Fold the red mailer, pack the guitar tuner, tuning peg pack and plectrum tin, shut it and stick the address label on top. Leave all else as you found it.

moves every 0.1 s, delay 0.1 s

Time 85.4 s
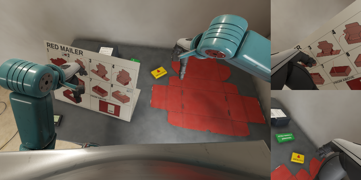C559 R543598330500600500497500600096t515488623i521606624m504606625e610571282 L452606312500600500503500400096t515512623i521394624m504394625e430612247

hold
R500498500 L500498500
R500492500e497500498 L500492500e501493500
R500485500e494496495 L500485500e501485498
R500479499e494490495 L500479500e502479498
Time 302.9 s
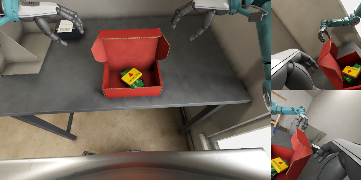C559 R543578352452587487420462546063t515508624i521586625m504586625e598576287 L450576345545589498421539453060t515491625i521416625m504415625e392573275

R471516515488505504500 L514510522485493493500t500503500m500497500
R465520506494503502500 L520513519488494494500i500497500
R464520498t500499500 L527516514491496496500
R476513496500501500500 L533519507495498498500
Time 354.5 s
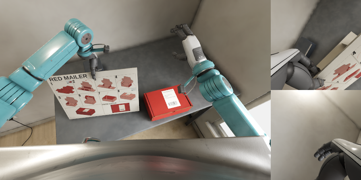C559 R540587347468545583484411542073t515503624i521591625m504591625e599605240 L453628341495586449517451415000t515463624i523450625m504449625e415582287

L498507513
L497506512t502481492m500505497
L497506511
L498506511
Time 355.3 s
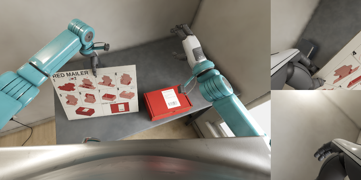C559 R539587347468545583484411542073t515503624i521591625m504591625e599605239 L452632348495586449516451415000t515462624i523450625m504448625e419581290

hold
Lt502486495i498509496m500504498
Lt501495499i499503499m500501500
Lt500501500i500499500m500499500
Lt500501500i500499500m500499500
Lt500502500i500498500m500498500
Lt500502500i500498500m500498500
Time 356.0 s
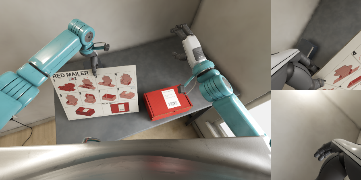C559 R539587347468545583484411542073t515503624i521591625m504591625e599605239 L452632348495586449516451415002t515464624i523448626m504447625e419581290

Lt500506500i501492500m500493500
Lt500511500i499487500m500488500
Lt500510500i499486500m500488500
Lt500506500i498490500m500491500
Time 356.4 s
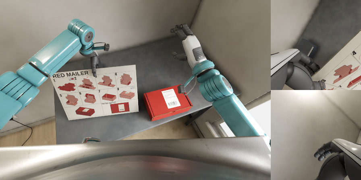C559 R539587347468545583484411542073t515503624i521591625m504591625e599605240 L452632348495586449516451415022t515473624i523437626m504436625e418581290

Lt500501500
hold
L499498501t500501500i499498500m500498500
L498487508t500503500i500497500m500497500
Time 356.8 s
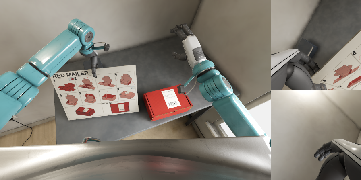C559 R539587347468545583484411542073t515503624i521591625m504591625e599605240 L452632348495586449516451415028t515475624i521431626m504431625e418580290

L497474514
L498466514503500500500t500506500i500495500m500495500
L497465508506500501500t500503500i500498500m500498500
L497467498511500502500t500506500i500494500m500494500e481493496
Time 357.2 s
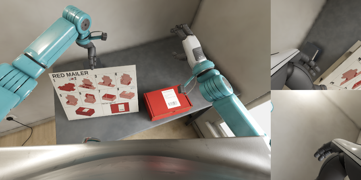C559 R539587347468545583484411542073t515503624i521591625m504591625e599605239 L451619353495588453517454413038t515480624i521427626m504427625e418575293

L498469488515500503500t500502500i500498500m500498500
L499472482516500503500t500506500i500493500m500493500
L499473480516500504500t500502500i500498500m500498500
L500474481517500504500t500507500i500494500m501494500
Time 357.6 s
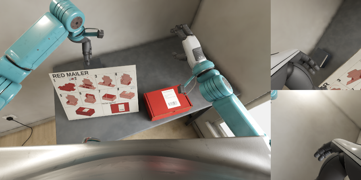C559 R540587347468545583484411542073t515503624i521591625m504591625e599605240 L450607348490596475518477404048t515484624i521422626m504421625e408576288

L500476482516500503500
L499485488509500502500
Lm500498500
L501500501500500500500
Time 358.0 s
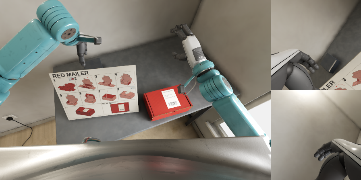C559 R540587347468545583484411542073t515503624i521591625m504591625e599605240 L449601343487599490519492402056t515489624i521418626m504418625e403576285

L501500501
hold
hold
hold
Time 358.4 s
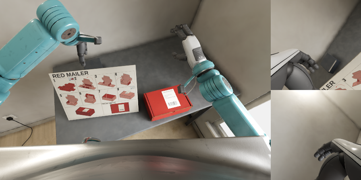C559 R539587347468545583484411542073t515503624i521591625m504591625e599605240 L450601343488599490519492402057t515489624i521418626m504417625e403576285

hold
hold
hold
hold
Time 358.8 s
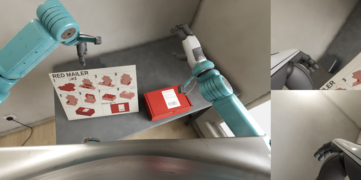C559 R539587347468545583484411542073t515503624i521591625m504591625e599605239 L450601343488599490519492402057t515489624i521418626m504417625e403576285

hold
hold
hold
hold
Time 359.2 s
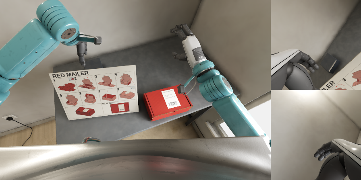C559 R539587347468545583484411542073t515503624i521591625m504591625e599605239 L450601343488599490519492402057t515489624i521418626m504417625e403576285

done
